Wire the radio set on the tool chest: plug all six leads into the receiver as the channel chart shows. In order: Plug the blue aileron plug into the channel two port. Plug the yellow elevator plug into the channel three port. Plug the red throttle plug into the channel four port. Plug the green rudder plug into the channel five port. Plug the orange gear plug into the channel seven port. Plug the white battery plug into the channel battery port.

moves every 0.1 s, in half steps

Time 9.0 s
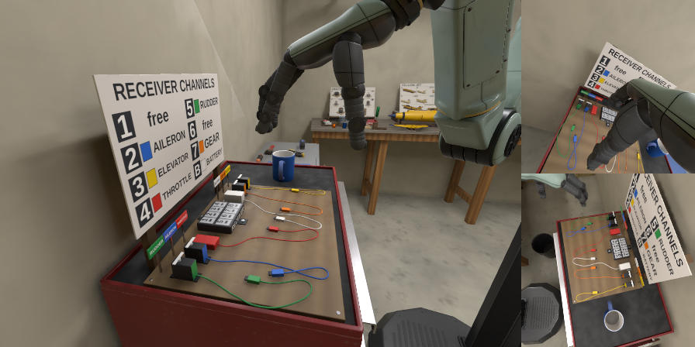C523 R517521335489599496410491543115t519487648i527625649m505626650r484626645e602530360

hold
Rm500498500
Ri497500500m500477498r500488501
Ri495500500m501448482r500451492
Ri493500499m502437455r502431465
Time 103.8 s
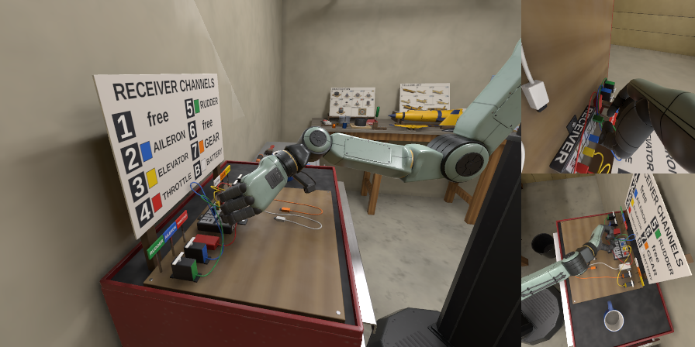C523 R479574370416550519477500403004t522539628i524573631m508552589r487548579e616550387

R529488494497502497500
R525488496493508493500
R521486494485514490500
R521486494479518484500
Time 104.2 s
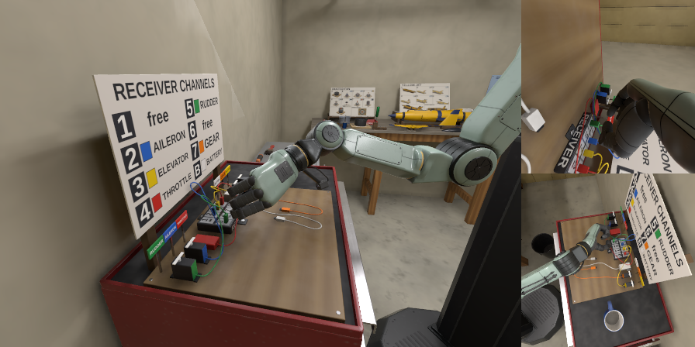C523 R485571369421557521470493405004t522540629i524573631m508552590r487548580e621553386

R522482496475524480500
R525480498470530479500
R529486507467534477500
R530492511463538475500
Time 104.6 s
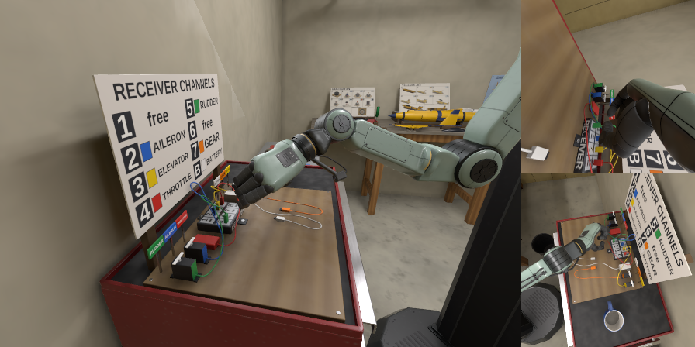C523 R492569369437575522446479418003t522540629i524573631m508552590r487548580e623553385

R531496514460540476500
R529498515460542476500
R525500517462546477500
R525502517462548477500
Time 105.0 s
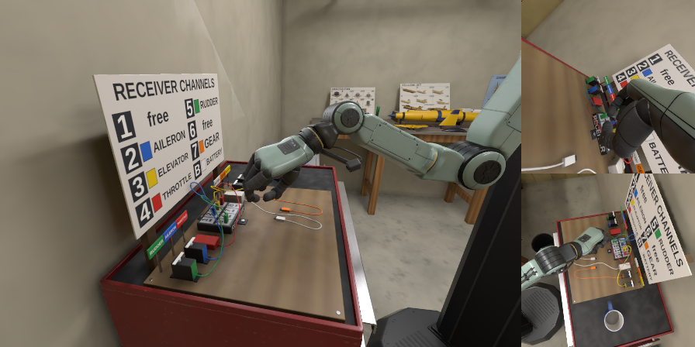C523 R499569372459590514419471449003t522540629i524573631m508552590r487548580e626554385

R526502515462550480500
R526502515463552481500
R526504515465554480500
R526504515466556481500
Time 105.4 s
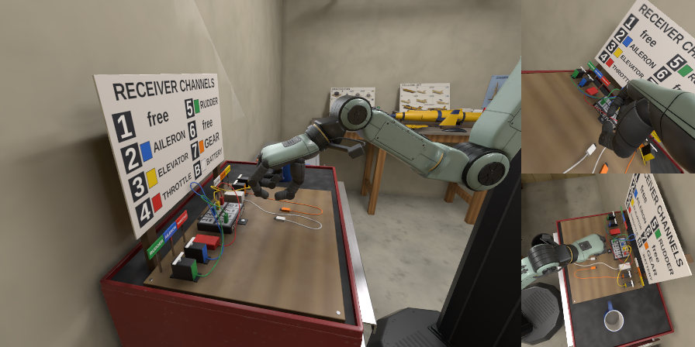C523 R506570376476597500403476494003t522540629i524573631m508552590r487548580e627555384

R525504514469560484500
R524504516472562486500
R525504514475564489500
R525504511478564489500
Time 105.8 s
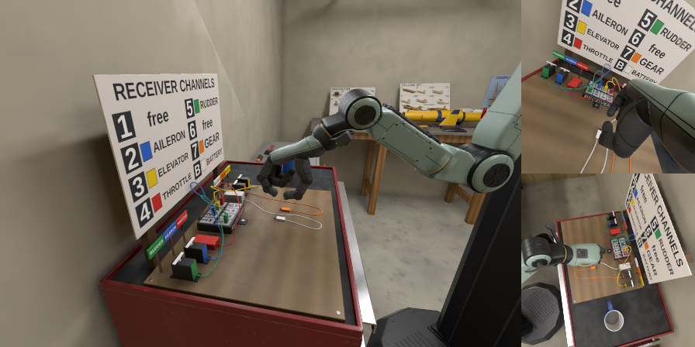C523 R512571379483598488411490544003t522540629i524573631m508552590r487548580e628556383

R523504513481566494500
R523504513484568497500
R525506511487568499500
R525506511489568504500
